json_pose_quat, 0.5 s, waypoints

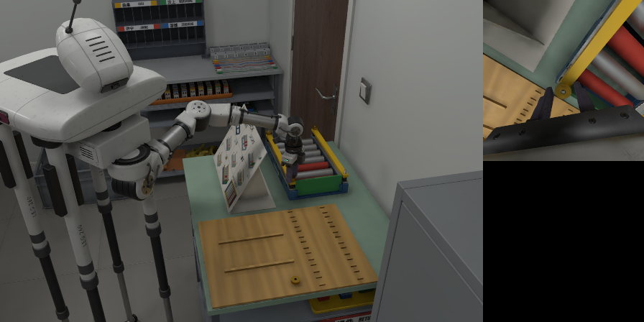R 485 583 109, 0 0 -100, -6 100 0, 40. Base. Camera 1199 -785 1169, -48 69 -54, 83 56 -2
{"arm": {"position": [0.485, 0.583, 0.109], "rotation": [0.001, 0.031, -1.000, 0.002], "gripper": 0.040}, "base": [0.000, 0.000, 0.000]}

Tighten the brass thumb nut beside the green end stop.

{"arm": {"position": [0.486, 0.583, 0.109], "rotation": [0.001, 0.022, -1.000, -0.001], "gripper": 0.016}}
